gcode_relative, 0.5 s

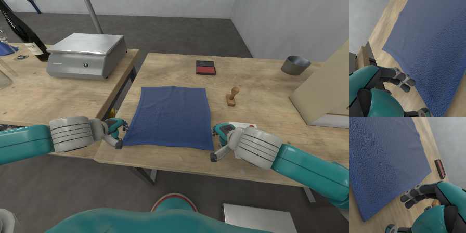R 295 -110 48, 8 -10 -99, 94 33 4, 29, tips 10 12 82, 16 50 83, 4 50 82, -6 27 43, -14 25 39. L 277 199 49, 0 0 -100, -100 9 0, 29, tips 10 -11 82, 16 -50 83, 4 -50 82, -6 -26 44, -14 -26 40. Camera 109 9 394, 60 7 -80, 11 -99 0

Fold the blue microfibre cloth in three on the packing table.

T1 G91 G1 X-4.9 Y23.1 Z0.6 A4.8 B4.1 C-7.6 S29.1
T2 G91 G1 X0.0 Y0.3 Z-0.1 A0.0 B0.0 C0.0 S28.9
